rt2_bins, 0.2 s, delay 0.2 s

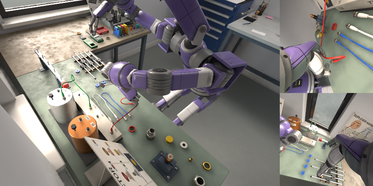R 473 -291 314, -2 13 -99, 99 14 0, 96, tips 15 -12 123, 21 106 124, 4 106 125, -13 107 122. L 410 1 40, -54 -9 -84, 17 -99 -1, 14, tips 18 -27 107, 19 -70 108, 6 -43 74, -10 -40 66. Base. Camera 713 503 720, -38 -57 -73, -88 45 11

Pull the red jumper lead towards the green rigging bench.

0 128 128 128 128 128 128 0 128 128 128 128 128 128 128 128 128 128 128 128 128 128 128 128 128 128 255 128 128 128 128 129 128 128 128 128 128 128 128 128 128 128
